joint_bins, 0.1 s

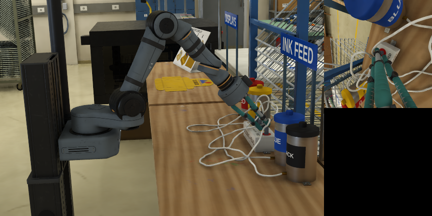R joints 30 -49 21 119 -90 14 127, 685 27 103, 66 1 -75, -37 -87 -33, 26. Torso joints 725. Base. Camera 252 -1712 636, 4 97 -25, 100 -5 -3

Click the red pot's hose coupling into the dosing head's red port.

125 131 123 132 132 128 123 87 128 128 128 128
